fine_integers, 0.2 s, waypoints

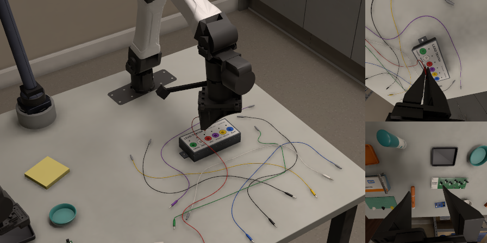R 397 -297 118, 0 -1 -100, -4 100 -1, 75. L 378 263 81, 5 4 -100, -75 66 -1, 4. Camera 1255 -452 1014, -62 46 -63, 61 79 -2
39696,-29677,11785,674,-31359,119,7500,37808,26323,8088,-12621,28075,273,356

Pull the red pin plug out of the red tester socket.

39697,-29670,11785,676,-31360,119,7500,38157,23492,7977,-12193,27229,988,0
